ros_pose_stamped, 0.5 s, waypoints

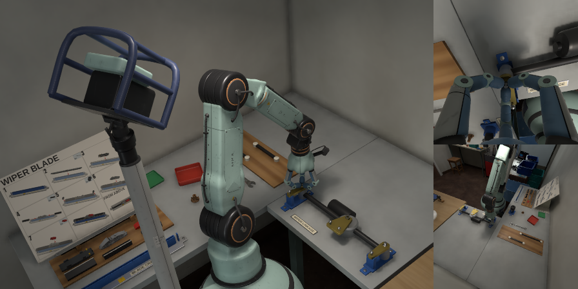R 122 -329 55, 0 0 -100, -84 55 -1, 8, tips 0 -12 132, 11 6 132, -10 6 133. Base. Camera -1026 301 1227, 77 -24 -59, -39 -91 -13
pose: {position: {x: 0.1218, y: -0.3287, z: 0.0548}, orientation: {x: -0.476, y: 0.880, z: -0.002, w: 0.001}}
gripper: {position: 0.0078}
thumb: {thumb_x: 0.0000, thumb_y: -0.0119, thumb_z: 0.1321}
index: {index_x: 0.0110, index_y: 0.0063, index_z: 0.1323}
middle: {middle_x: -0.0095, middle_y: 0.0056, middle_z: 0.1325}
base: {forward: 0.0000, left: 0.0000, turn_left: 0.000}

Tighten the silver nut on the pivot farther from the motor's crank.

pose: {position: {x: 0.1217, y: -0.3288, z: 0.0547}, orientation: {x: -0.456, y: 0.890, z: -0.002, w: 0.001}}
gripper: {position: 0.0000}
thumb: {thumb_x: 0.0000, thumb_y: -0.0100, thumb_z: 0.1307}
index: {index_x: 0.0077, index_y: 0.0042, index_z: 0.1299}
middle: {middle_x: -0.0064, middle_y: 0.0037, middle_z: 0.1301}
base: {forward: -0.0001, left: 0.0000, turn_left: 0.000}
